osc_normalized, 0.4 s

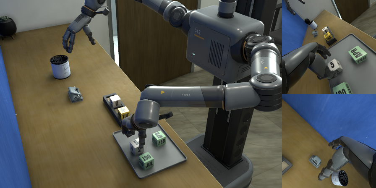R 543 -361 261, 0 0 -100, 100 0 0, 96, tips 17 -13 122, 29 106 123, 6 107 125, -18 107 121. L 561 91 64, 0 -1 -100, 6 100 -1, 58, tips 16 -9 124, 27 -84 125, 6 -84 124, -13 -40 66. Base. Camera 1001 771 836, -46 -68 -57, -82 57 -1

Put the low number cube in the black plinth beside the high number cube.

[0.000, 0.000, 0.000, 0.000, 0.000, 0.000, -1.00, 0.000, 0.000, 0.000, 0.000, 0.000, 0.000, 0.000, 0.000, 0.000, 0.000, 0.000, 0.000, 0.007, 0.001, -0.150, 0.002, -0.004, 0.012, 0.11, 0.000, -0.032, 0.000, -0.003, 0.041, 0.000, 0.000, 0.041, 0.000, 0.000, 0.000, 0.000, 0.000, 0.000, 0.000]
